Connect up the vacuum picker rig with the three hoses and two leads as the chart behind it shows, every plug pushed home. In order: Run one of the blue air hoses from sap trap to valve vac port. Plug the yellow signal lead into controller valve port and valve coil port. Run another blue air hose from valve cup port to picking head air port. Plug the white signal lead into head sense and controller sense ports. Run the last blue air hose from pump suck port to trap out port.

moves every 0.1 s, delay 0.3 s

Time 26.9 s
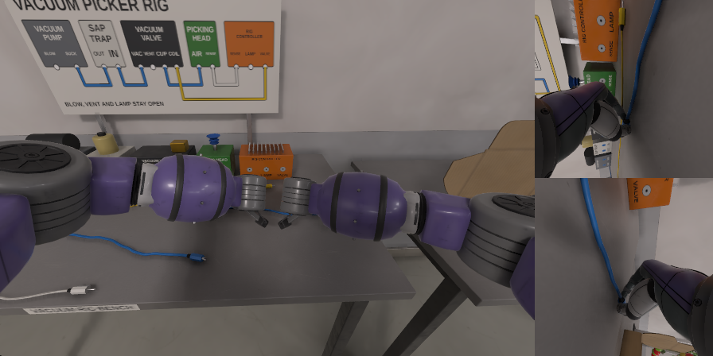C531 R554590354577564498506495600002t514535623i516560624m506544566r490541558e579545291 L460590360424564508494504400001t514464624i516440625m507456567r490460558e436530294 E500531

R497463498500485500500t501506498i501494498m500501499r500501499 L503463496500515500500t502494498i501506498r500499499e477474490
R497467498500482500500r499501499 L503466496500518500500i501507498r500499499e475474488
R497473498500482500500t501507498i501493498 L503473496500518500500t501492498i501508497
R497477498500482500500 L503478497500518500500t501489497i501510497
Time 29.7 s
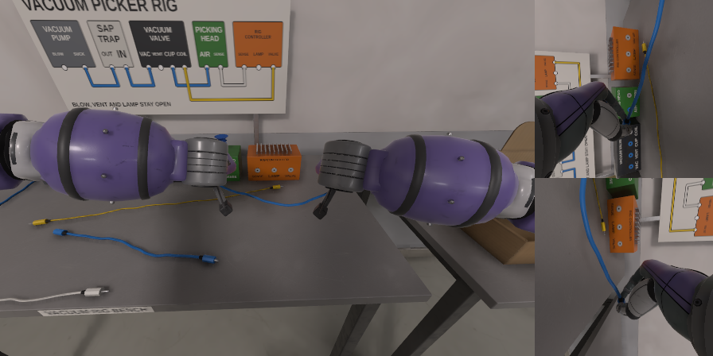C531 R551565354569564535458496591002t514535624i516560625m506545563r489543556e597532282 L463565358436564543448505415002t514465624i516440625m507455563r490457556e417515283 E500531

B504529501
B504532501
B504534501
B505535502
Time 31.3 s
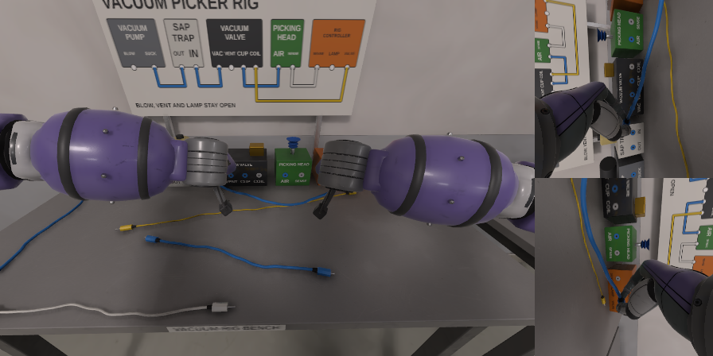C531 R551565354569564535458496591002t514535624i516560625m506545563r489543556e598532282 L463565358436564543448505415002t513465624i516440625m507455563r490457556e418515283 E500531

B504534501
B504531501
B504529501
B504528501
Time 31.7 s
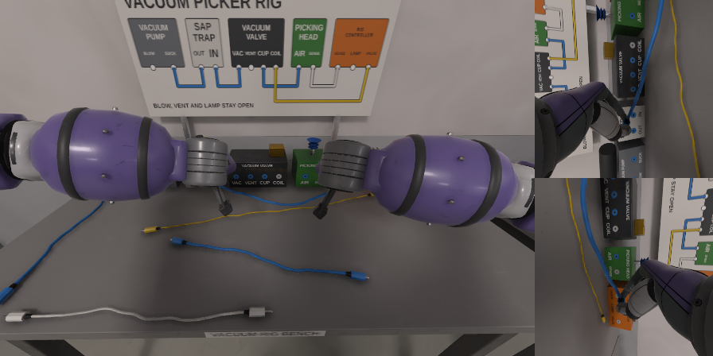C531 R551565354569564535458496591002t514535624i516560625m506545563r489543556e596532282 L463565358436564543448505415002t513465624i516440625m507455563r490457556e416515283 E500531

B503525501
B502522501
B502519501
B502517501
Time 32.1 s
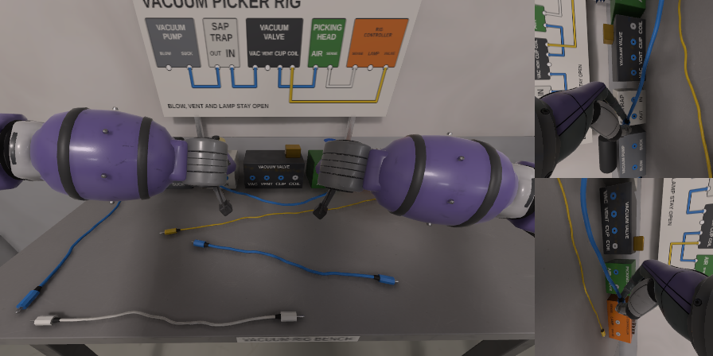C531 R551565354569564535458496591002t514535624i516560625m506545563r489543556e598532282 L463565358436564543448505415002t513465624i516440625m507455563r490457556e418515283 E500531

B502514501
B502511501
B501508500
Lt501494498i502508497 B501505500
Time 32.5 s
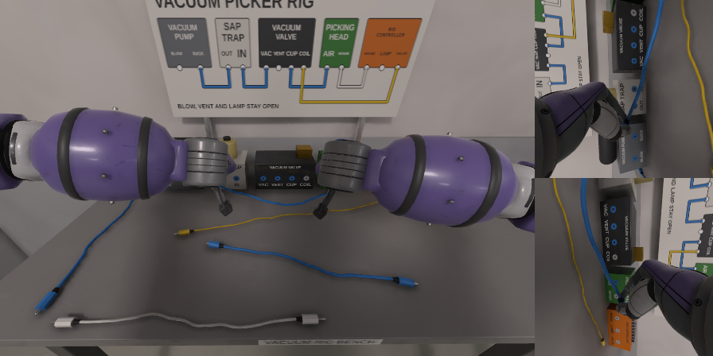C531 R551565354569564535458496591002t514535624i516560625m506545563r489543556e597532282 L463565358436564543448505415002t513465624i516440625m507455563r490457556e417515283 E500531

hold
hold
hold
Rt500507498i501493498
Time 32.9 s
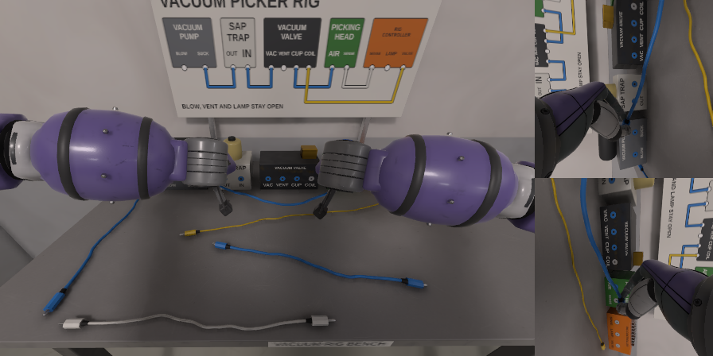C531 R551565354569564535458496591002t514535624i516560625m506545563r489543556e596532282 L463565358436564543448505415002t513465624i516441625m507455563r490457556e416515284 E500531

hold
hold
hold
hold
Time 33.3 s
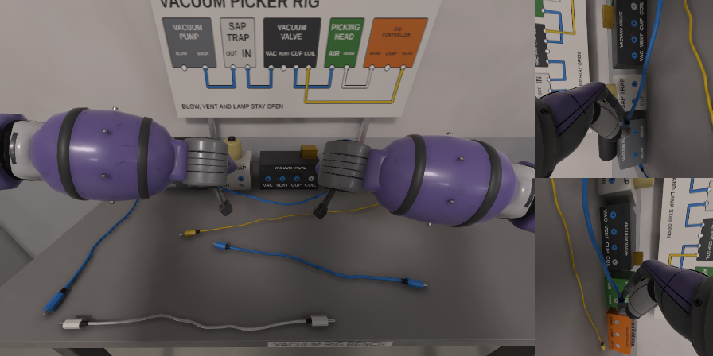C531 R551565354569564535458496591002t514535624i516560625m506545563r489543556e596532282 L463565358436564543448505415003t513466624i517441624m507455563r490457556e416515284 E500531

R495500501500496500500 L502500500500503500500
R488500501500492500500 L504500500500507500500
R482501502500488500500 L506501501500511500500
R478501503500484500500 L506502501500514500500
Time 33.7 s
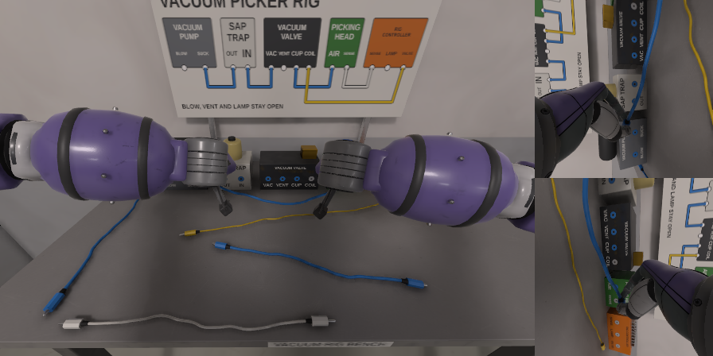C531 R551565354568564535458496590002t513535624i516560625m506545563r489543556e596532282 L463565358436564543447505415003t513466624i517441624m507455563r490457556e416515284 E500531

R476502504500483500500 L507502501500515500500t502492498i500506498
R476502503500483500500t501508498i501491497 L508501501500515500500
R475502504500482500500t501507498i501493498 L509502502500516500500
R476502504500482500500t502508498i501492498e501498500 L508503502500515500500t502491498i501507498e491499495
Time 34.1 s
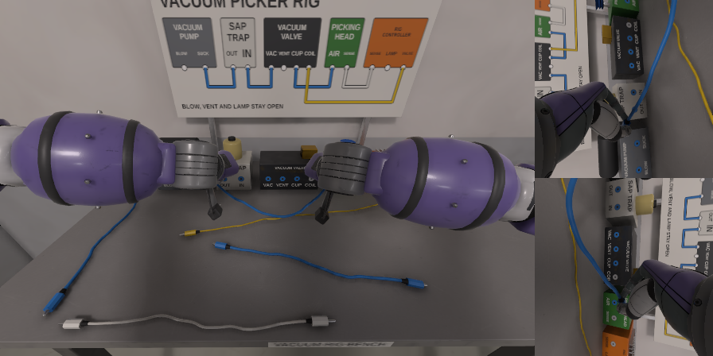C531 R543565355561564548441496580002t513535624i516559625m506545563r489543556e596533282 L466566359445564553433504426003t513466624i517442624m507455563r490457556e412516282 E500531

R476502504500482500500 L507503502499515500500
R476502504500482500500t502511497i501490497 L507502502499515500500t502489497i501510497
R476504504499483501500t503513496i502488495 L507503502500515500500t503488496i502512495
R477504505499483501500t503515495i503486494 L508504502500515500500t503486495i502514494
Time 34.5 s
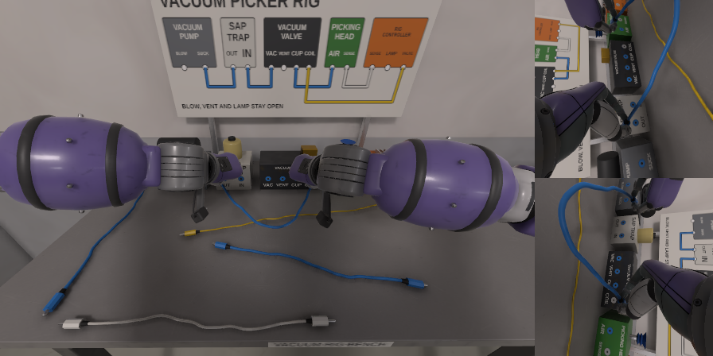C531 R531566357546563562422497562002t513535624i516559625m506545563r489543556e596533282 L470567360458564565418504443003t513465624i516441624m507455562r490457556e408517279 E500531

R477505505500482500500t503517494i503484494 L507505502500516500500t503484494i503515494
R477506505500482500500t503519493i502483493 L508505503500516500500t503481493i503516493
R477506505500483500500 L508507503499515500500
R476507506500483500500e492493505 L508508503499515500500
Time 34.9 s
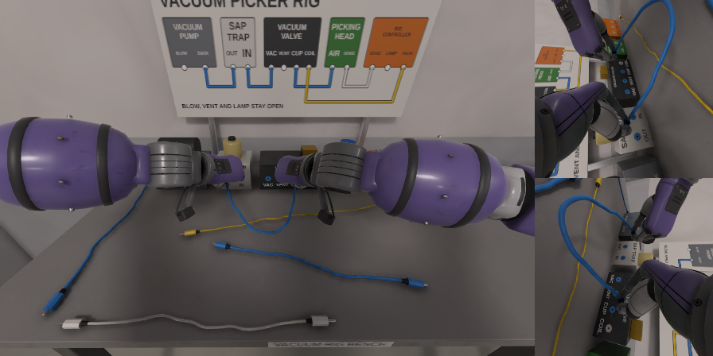C531 R520568360528564571408497539002t513535624i517558624m506545563r489543556e595533283 L474568362473564572407503463002t514465624i516442624m507455562r490457556e406517277 E500531

R476511506500482500500t504518493 L507510503500515500500t503484495i502514495
R478513506499483500500 L506513504500514500500t503490497i501509497
R485514505499488501500 L505514504500510500500t503493498i500506498
R492511504500494501500 L503511502500506500500
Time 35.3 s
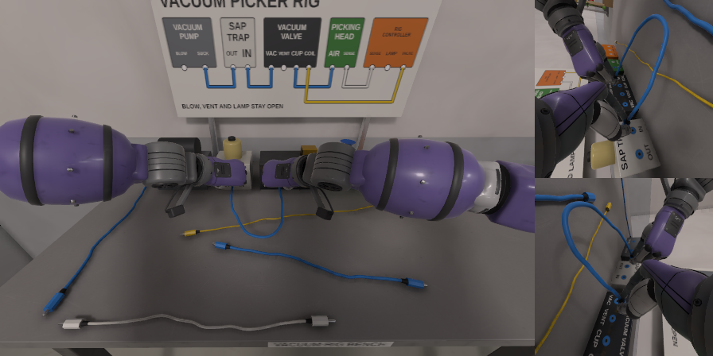C531 R509571362509564576401497514001t512535624i516558624m506545563r489543556e592533285 L478571363491564576401503485002t513465624i517442624m507455562r490457556e407515277 E500531

R497508502t504515495i502486495 L501508500
R498504500500499500500t503509498i501492498 L500504500t501492498
Rt503507498i501494498 L500502500
hold
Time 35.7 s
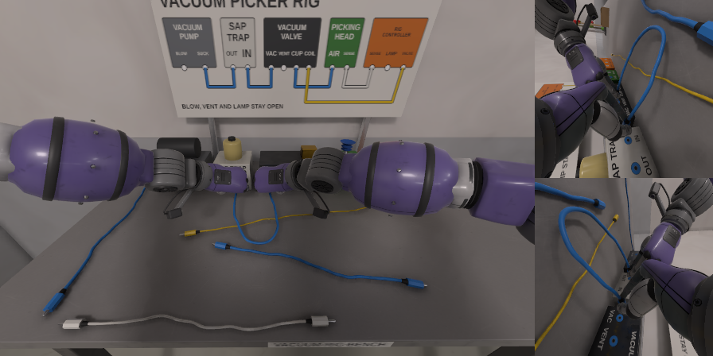C531 R503576364497564577400497499001t513535623i516558624m506545563r489543556e588531287 L480577364501564577400502499003t515466624i516441624m507455562r490457556e411511279 E500531

R501500500
hold
hold
hold
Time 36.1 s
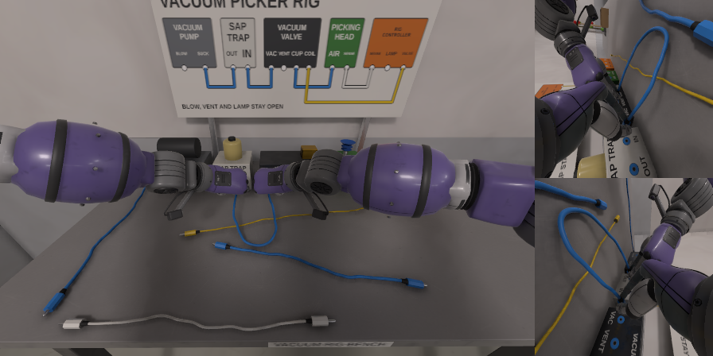C531 R502577364497564577400497499003t514535624i516559625m506545563r489543556e588532288 L480577364501564577400503499003t514466624i516441624m507455562r490457556e412512280 E500531

hold
R502506509 L499505509
R503512517 L498510518
R502511521 L498511522
R500506522 L499507522
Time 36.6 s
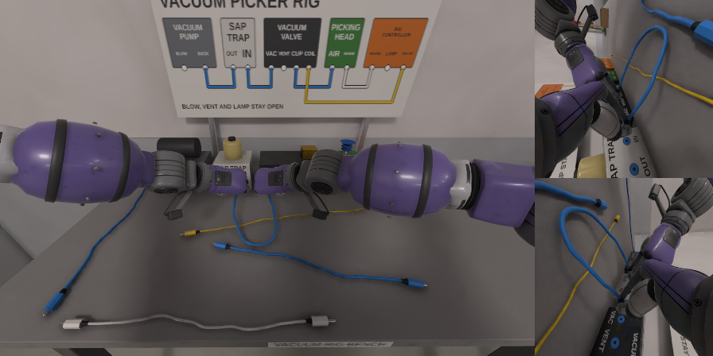C531 R503577365497564577400497499003t514535624i516559624m506545563r489543556e588532288 L480577365501564577400503499003t514466624i516441624m507455562r490457556e412512280 E500531

R500502518 L500502518
R500500513 L500500513
R500499508 L500500507t501493498i501506499e505502503
R500499505 L500500504e501504502
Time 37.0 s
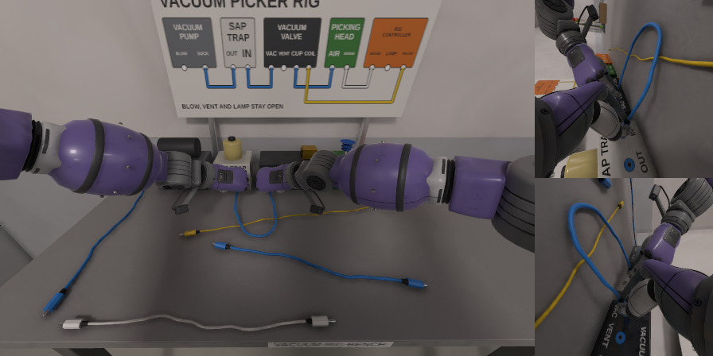C531 R503581373497564576400497499003t514535624i516559624m506545563r489543556e582531290 L480581373501564577400503499003t514466624i516441624m507455562r490457556e420511285 E500531

hold
R500500501 L500500502t501491498i501507498
R500500502 L500500502
L500500502
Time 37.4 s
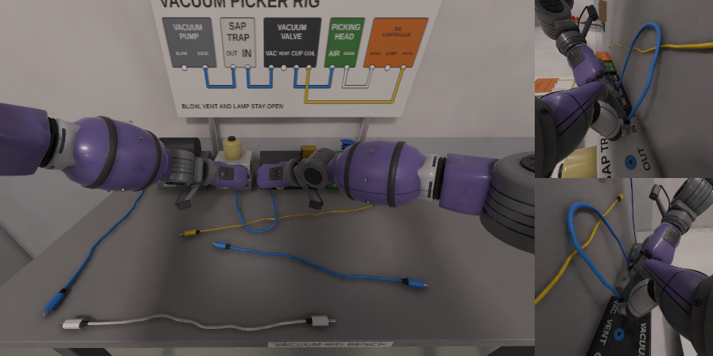C531 R503581377497564577400497499003t514535624i516559624m506545563r489543556e580531291 L480581377501564577400503499003t514466624i516441625m507455562r490457556e424511286 E500531

R500499502 Lt501490497i501509497
R500499503t501509498i501493498 L500499503t502488496i502511496
Rt501511497i501491497 Lt502486495i502513495
R499499503t501513496i502489496 L500499503t501484494i502515494
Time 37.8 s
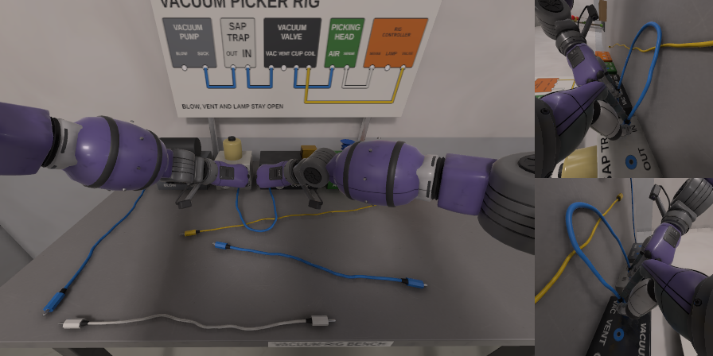C531 R503581377497564576400497499003t514535624i516559624m506545563r489543556e579532292 L480581377501564577400503499002t514465624i516441625m507455562r490457556e424511287 E500531

Rt501515495i502487496 Lt501482494i502516494e500502501
R500499503t501517494i502486495 L500499503i503517493
Rt501518493i502485494 Lt502481493
R500500503 L500500503
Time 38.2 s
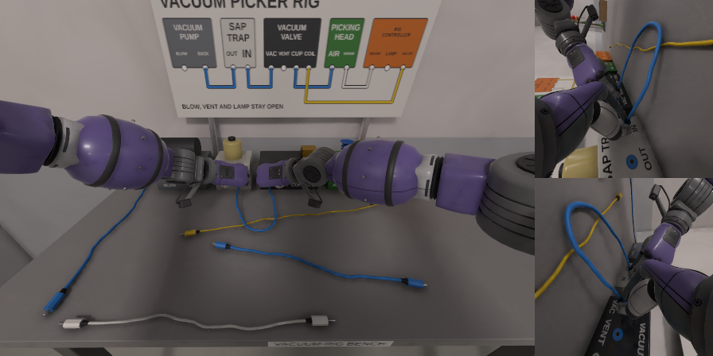C531 R503581378497564576400497499002t515535624i516558624m506545563r489543556e579532292 L480581378501564577400503499002t515465624i516442624m507455562r490457556e425511287 E500531

Rt501517494
hold
hold
Rt501521492i504481492 L500500503t502478492i503520492
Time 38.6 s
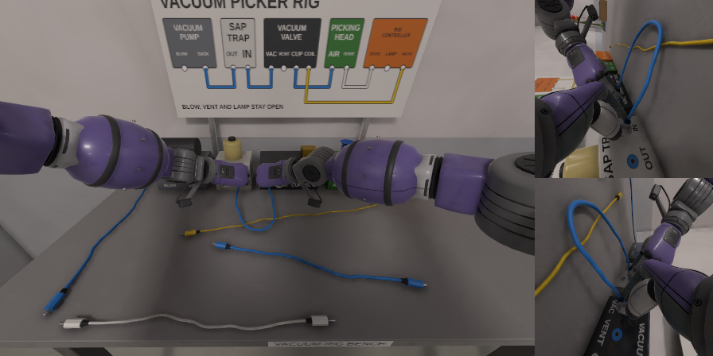C531 R503581378497564576400497499001t515535624i516558624m506545563r489543556e579532292 L480580378501564577400503499001t515465624i517442625m507455562r490457556e425511287 E500531

R501500504t502527488i505475488 L500500504t503472488i504526488
Rt502528488 L500500504t502471487i502526487
R500500504i502474487 L501500504t503470486i500526486
R500500505t502528487 L500500506e502503502
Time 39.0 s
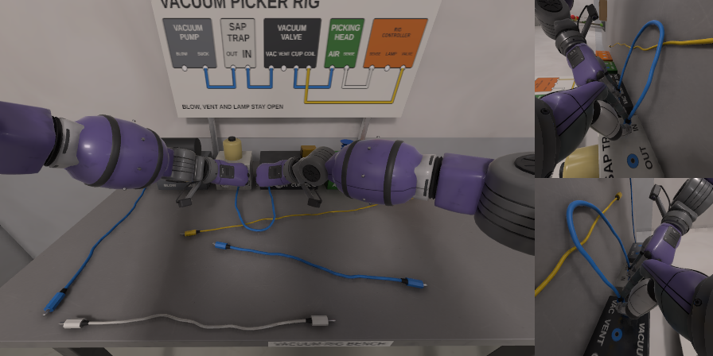C531 R503581378497564576400497499001t516536624i519558624m506545563r489543556e579532292 L479580378500564577400503499001t515465624i521443625m507455562r490457556e425511287 E500531

R501500506 L500500507t505470487e501503501
R501501507 L499500507e500504501
R501500507 L499499508
hold
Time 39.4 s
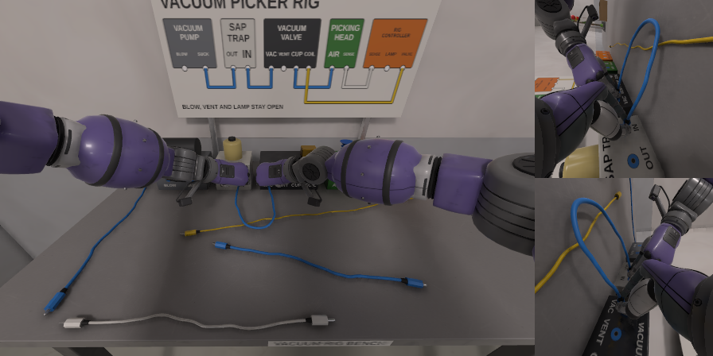C531 R503580379497565576400497499001t515536624i517558624m506545563r489543556e578532292 L480580379501564576400503499001t514465624i516443624m507455562r490457556e425511288 E500531

R501500506
hold
hold
R502501507t503536481i506466480 L498500508t505460479i507534480
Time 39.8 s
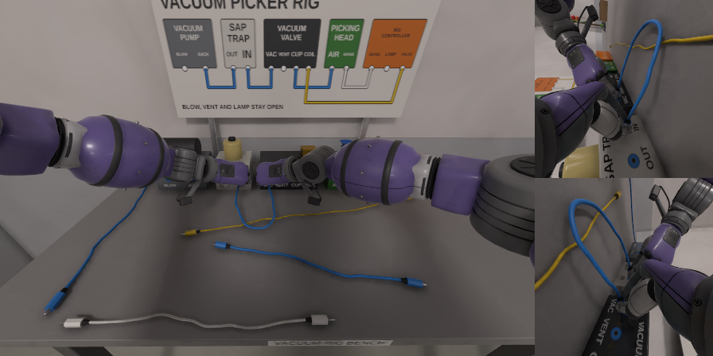C531 R503580379497565576400497498000t516536623i517558624m506545563r489543556e578533293 L480580379501565576400503499001t515465624i516443624m507455562r490457556e425512288 E500531

R502501508t504538479i507464478 L498500509t505458477i508535478
R502500509i507463477 L498500510t505458476
R502500510 L497500511i508536477
R502501511 L497500511
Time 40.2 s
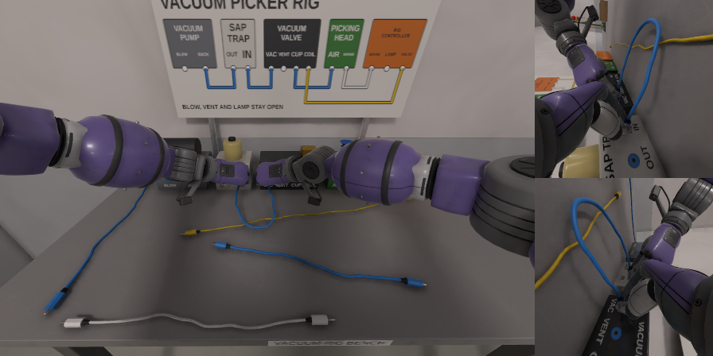C531 R503580379497565576400497498000t516536623i517558624m506545563r489543556e578533293 L480580379501565576400503499001t515465624i517443624m507455562r490457556e425512288 E500531

R502501511t505538478i507464478 L497500512
R502502510
L498501510
hold
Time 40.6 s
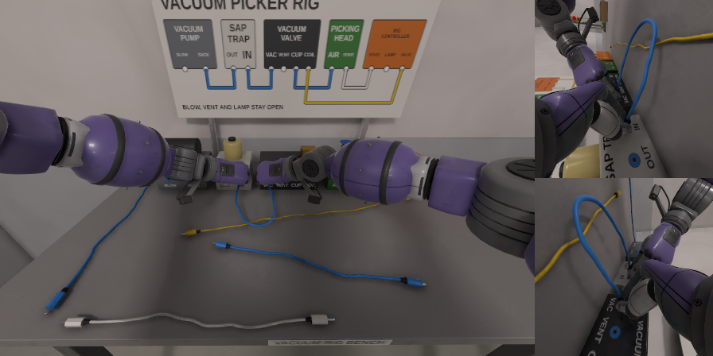C531 R503580381497565576400497498000t516537623i517558624m506545563r489543556e577534293 L480580380502565576400503500000t516464624i516443624m507455562r490457556e426512288 E500531

hold
R502501507t503530485i505471485 L498500507t503468485i505529485
R502501505t501511496i502489496 L498500505t501489496i502511496
R501501503t500499500i500501500e500495500 L499500504t500501500i500499500
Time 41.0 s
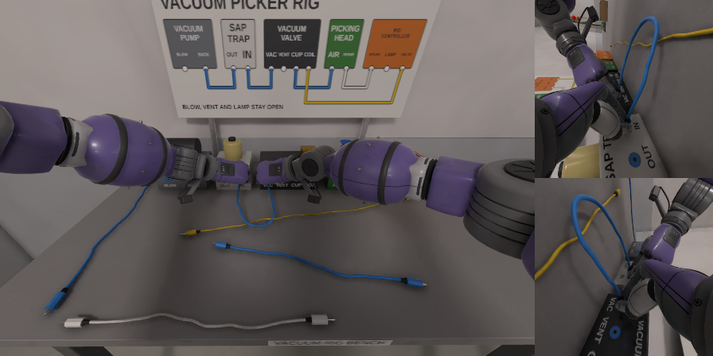C531 R503580381496565576400497498000t517537623i517559624m506545563r489543556e577534293 L480580381502565576400503500000t516464624i516442624m507455562r490457556e427512289 E500531

R500500502i500501500e500496500 L499500502i499499500
R500500501t499498500i499501500e500497500 L499500501t499502500i499499500
R500500499t500498500i500501500e500497500 L500500499t499502500i499499500
R500500498t500493500i500505500m500500502r500499502 Lt500507500i500495500m500500502r500501502
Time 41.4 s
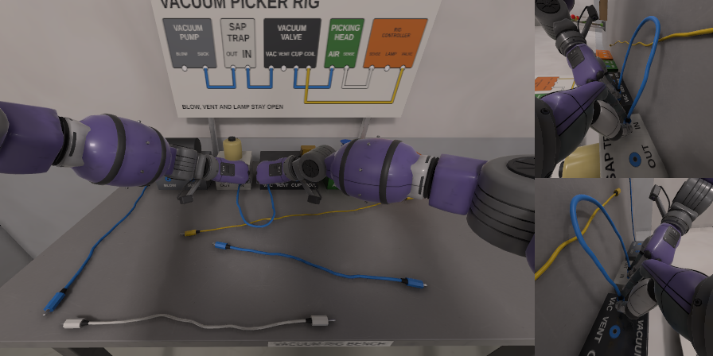C531 R503580380497564577400497499002t517536623i517561625m506545563r489543556e577533292 L480580380501564577400503499003t517465624i517440625m507455562r490457556e426512288 E500531

Rt499489501i499510500m500501504r500499505 Lt499510500i499489500r500501505
Ri499508500m500500506 Lm500501507r500501505
Ri499503501m500500506r501499506 Li499496500m500500506r500501506
R500499500t499498500i499499500m500499505r501499505 L500499499i500501500m500500506r500501505
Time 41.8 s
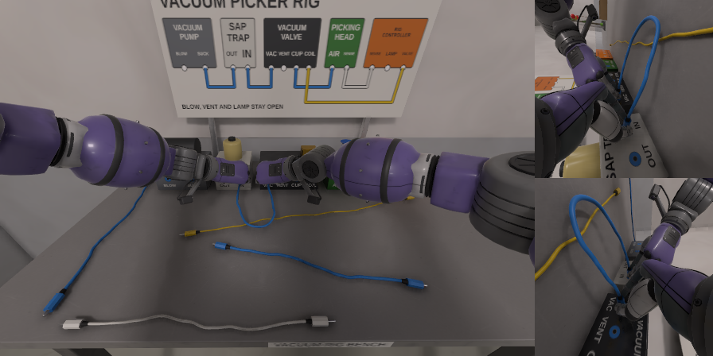C531 R503580380497564577400497499009t517531623i517565625m506545564r489542557e577532292 L480580380501564577400503499009t516470624i516436625m507455563r490458557e425512288 E500531

R500493498m500499504r500499504 L500493498m500501505r500501504
R501486496500501500500m500500502 L499487496500499500500m500500502
R504479490500504500500m500500502r500500501 L497480490500495500500m499500502r500500501
R507477485500508499500t500502500i500498500m500499502r500500501 L494475485500491500500t500498500i500502500m499500502r500500501
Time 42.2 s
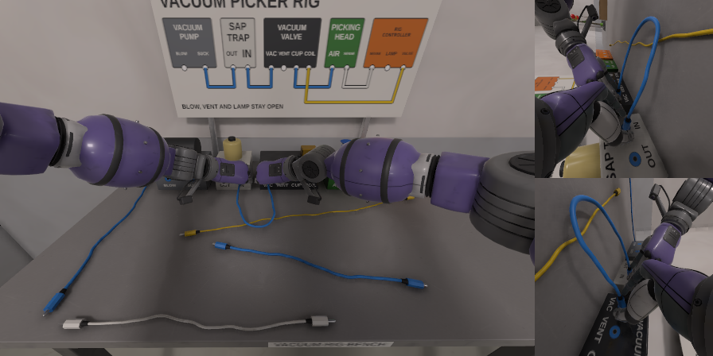C531 R503580380497564576400497499019t515524624i515570625m506545571r490541564e577532292 L480580380501564577400503499019t515476624i515430625m507456570r490459564e425512287 E500531

R510480481499513499500t500504500i500496500 L490478482500487499500t500496500i500504500
R514487482499517501500 L486487482499484499500m500500501
R519491487500518501500t500503500i500496500 L482493485499482500500t500497500i500504500
R522495490500517501500t500501500i500498500 L479496487500482500500t500499500i500501500e476512489
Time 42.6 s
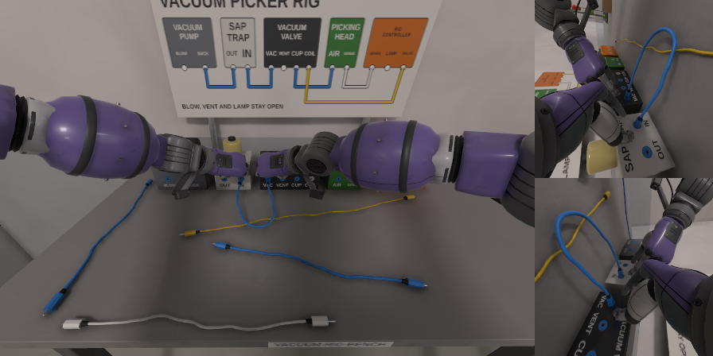C531 R505571375504564577400498507017t515525624i515569625m506544574r490541566e581524290 L477570375493564577401503489017t515476624i515431625m506456573r490460566e421505283 E500531

R523497491500517501500t500508498i501491498m500500498r500500498 L477498489500482499500t500493498i501508498m500500499r500500499e476518490
R525499492499517501500t500499500i499500500m500501500r500499500 L475498490499482499500t499500500i499500500m500500501r500501500e477521490
R526500493499517501500t501506498i501493498m500500499r500500499 L475499491499482499500t500494499i500507499m500500499r500500499e481522492
R527499494499517501500t500498501i500503501m500500502r500500501 L473500491499482499500t500502501i499498501m500500501r500500501e486516493
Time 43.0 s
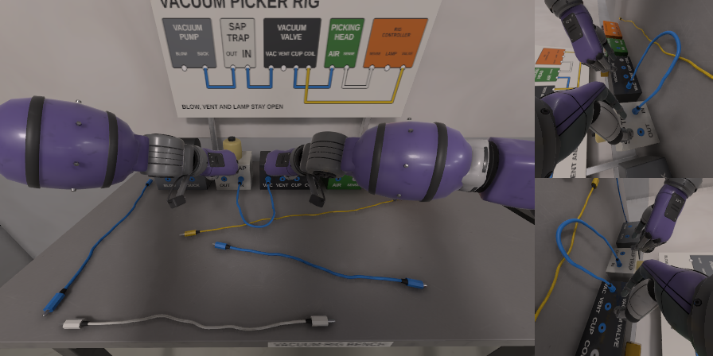C531 R515568369523565573406496533011t515528624i515565625m506543574r490541566e588525287 L468568368474564572407504463012t515472624i516434625m506456574r490460566e411507277 E500531

R526499494499516501500t500504499i501496499m499500500 L473500491499482499500t501497499i501503499r500499500
R527499494499517501500t501511498i502490497m500500497r500500498e506498496 L473499491500482499500t500502501i500497501r500500501
R527500495499517501500t499498501i499503501m500500501r500500501e504497497 L475500492500482499500
R528500495499517500500r500500501e504498497 L473500493499482499500i499497501
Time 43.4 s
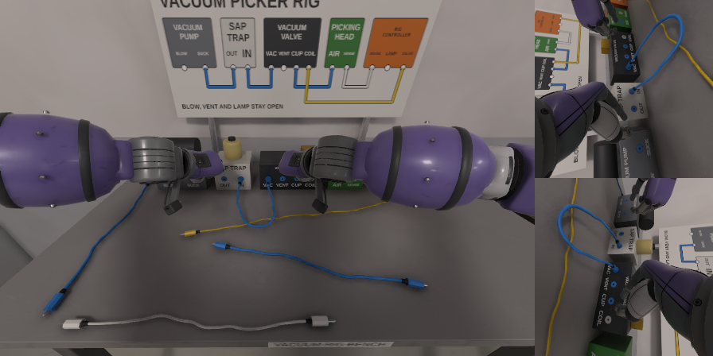C531 R527567365539566564417495555006t516532623i516561624m507543574r490540565e592526285 L456567363457566562420505440006t515469624i515438625m506457574r490460566e403515274 E500531

R527501495499516500500t499492502m500500502e504499497 L474500493499482499500
R527500495499516501500e504498497 L473500493499482499500
R528500496499517501500 L472501492499482499500
R529500496499517501500 L472500493499482500500
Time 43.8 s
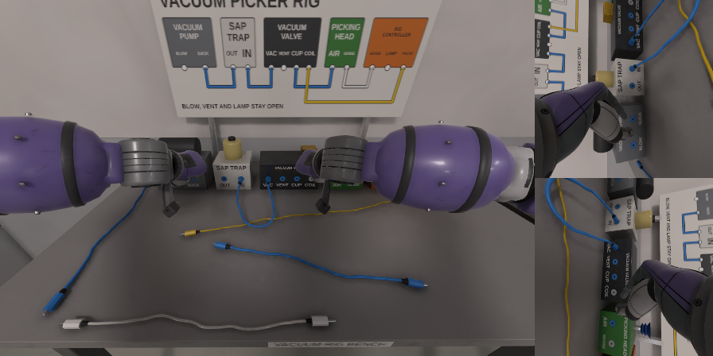C531 R539567363552568552433495574007t515532624i515563625m506543574r490540566e595526283 L444567359444568548439506421009t515470624i515436626m506456574r490460566e400516271 E500531

R528501496499516501500 L472500493499482499500
R528501496499516501500 L473500493499482499500
R529500496499516501500 L472501493499482499500e500497499
R529500496499517501500 L472501494499482499500
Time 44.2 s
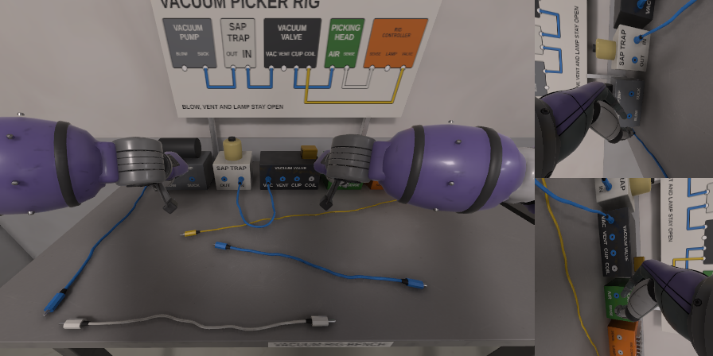C531 R551567361561569539451495587009t515530624i515564625m506543574r490540566e597526282 L433567356435569533460506409009t515470624i515436626m506456574r490460566e399516270 E500531

R529500496500517501500e501498499 L472500494499482499500
R528501496500516501500e502496498 L472500494499482499500
R521500497499512500500e501498499 L479500495500487500500
R513500499499507500500 L487500497500492500500
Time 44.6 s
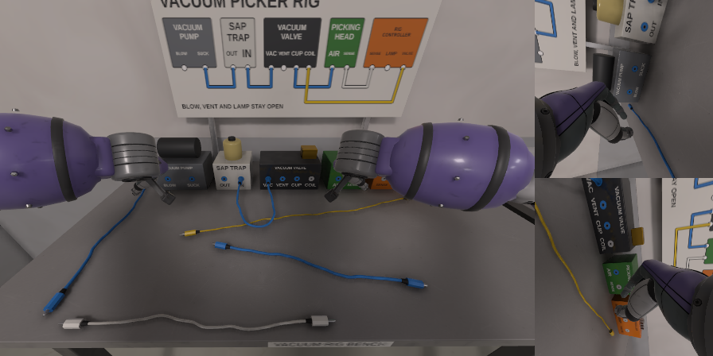C531 R563567358567571522474495596009t515530624i515564625m506543574r490540566e598526280 L421567352431571514486505401009t515470624i515436626m506456574r490460566e398516270 E500531

R506500500500503500500 L494500499500496500500
hold
hold
L500500500
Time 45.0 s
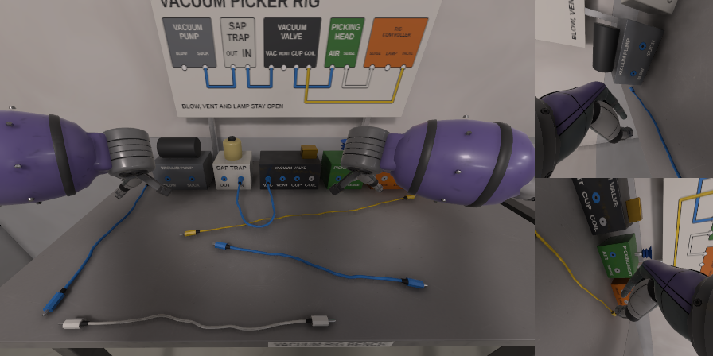C531 R573568357569572509492496600009t515530624i515564625m506543574r490540566e599525280 L411567349430572498507505400009t515470624i515436626m506456574r490460566e398516270 E500531

hold
B500498501
B500494502
B500489504
B499484505
B499480506
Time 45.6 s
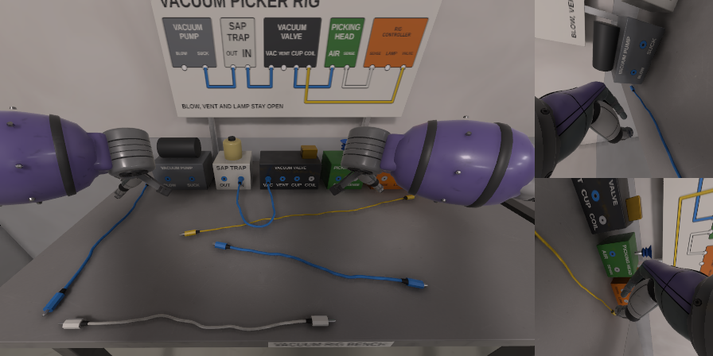C531 R573568356569572509492495600009t515530624i515564625m506543574r490540566e599526280 L411568349430572498507505400009t515470624i515436626m506456574r490460566e398516270 E500531

B499477508
B500473509
B499470510
B499467511
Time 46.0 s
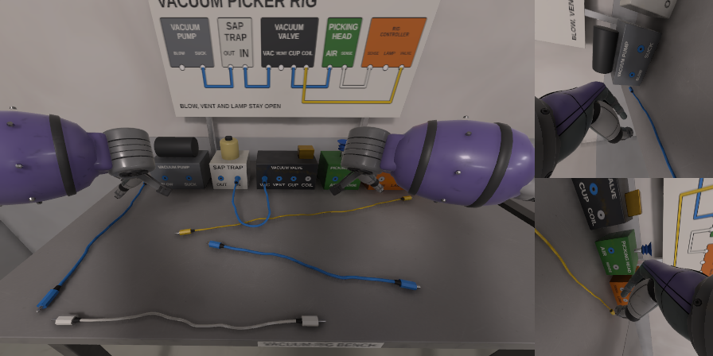C531 R573568356569572509492495600009t515530624i515564625m506543574r490540566e600526280 L411568349430572498507505400009t515470624i515436626m506456574r490460566e399516269 E500531

B499466511
B499464512
B499462513
B500462513
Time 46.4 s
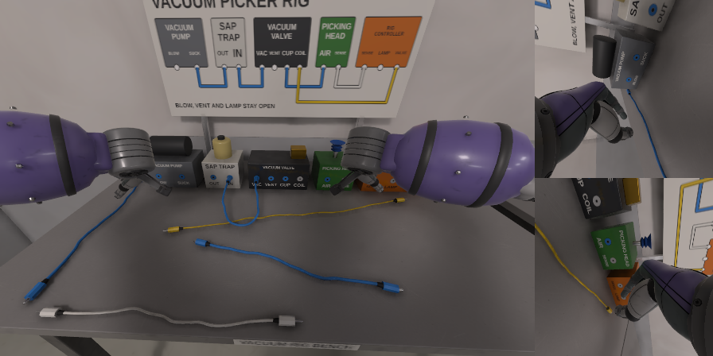C531 R573568356569572509492495600009t515530624i515564625m506543574r490540566e599526280 L411567349430572498507505400009t515470624i515436626m506456574r490460566e398516270 E500531

B500462513
B499463513
B499464512
B499465511
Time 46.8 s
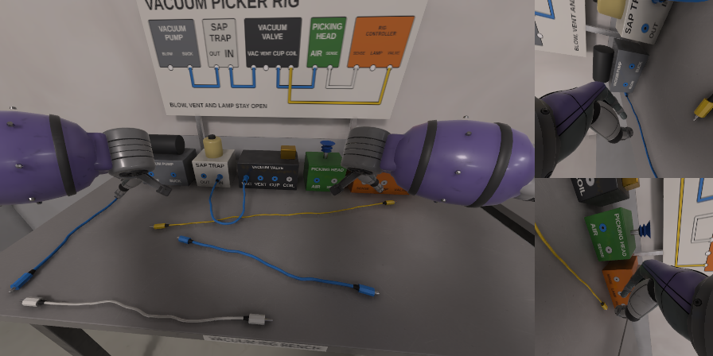C531 R573568357569572509492495600009t515530624i515564625m506543574r490540566e599526280 L411567349430572498507505400009t515470624i515436626m506456574r490460566e398516270 E500531

B499468510
B499470510
B499473509
B499477508
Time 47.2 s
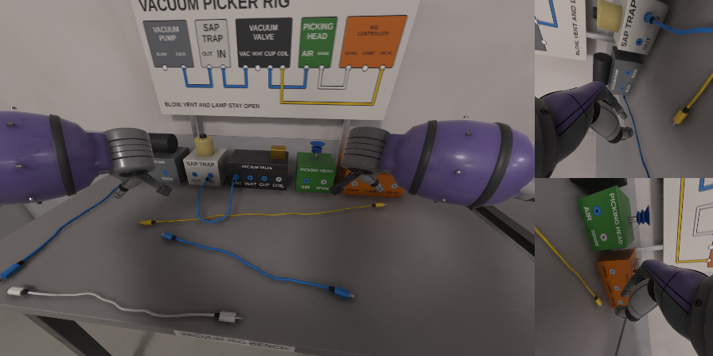C531 R573568357569572509492495600009t515530624i515564625m506543574r490540566e601526280 L411567349430572498507505400009t515470624i515436626m506456574r490460566e400516269 E500531

B500481507
B500485505
B500489503
B500494502
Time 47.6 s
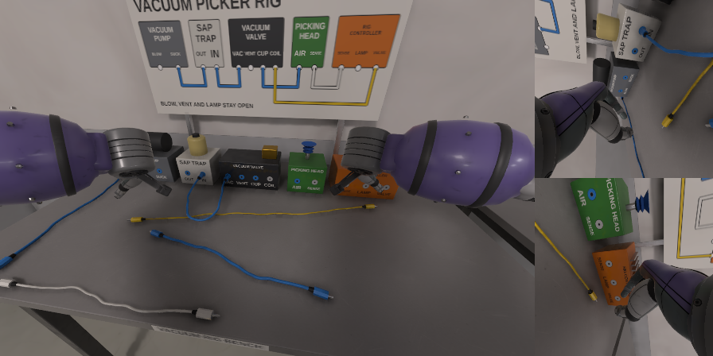C531 R573568357569572509492495600009t515530624i515564625m506543574r490540566e599526280 L411567349430572498507505400009t515470624i515436626m506456574r490460566e398516270 E500531

hold
hold
hold
hold
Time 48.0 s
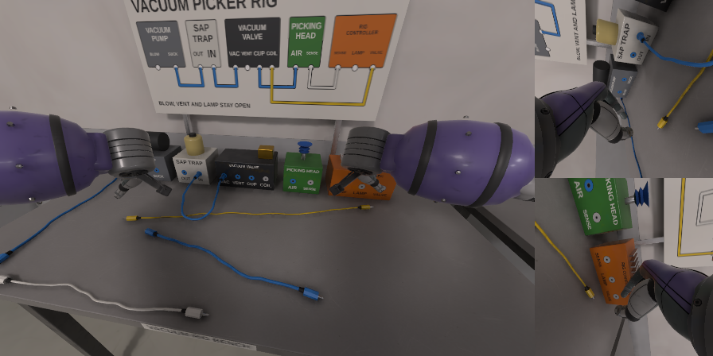C531 R573568357569572509492495600009t515530624i515564625m506543574r490540566e599526280 L411567349430571498507505400009t515470624i515436626m506456574r490460566e398516270 E500531

R500509504500500499500 L500508499500500502500
R499518508500500497500 L500518499500499503500
R498527511500500495500 L501528499499499504500
R498532511501500494500 L501533499499499505500
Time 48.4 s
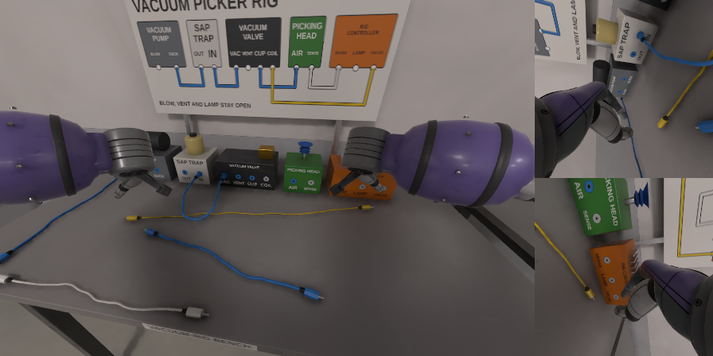C531 R573568356569572509492495600009t515530624i515564625m506543574r490540566e599526280 L411567349430572498507505400009t515470624i515436626m506456574r490460566e398516270 E500531

R499536506501500495500 L500536499500500505500e508512510
R499536502500500496500 L500536500500500504500
R500525500500500498500e494509504 L500525500500500503500
R500514500 L500514500
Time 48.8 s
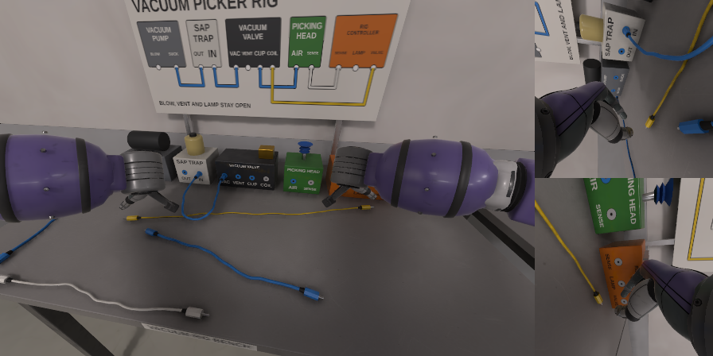C531 R573576360573568509492496600009t515530624i515564625m506543574r490540566e595531283 L411576349427568497508504400009t515470624i515436626m506456574r490460566e400521273 E500531

R500506500 L500506499500500500500
R500504500 L500503499
L500502500
Lt501501500
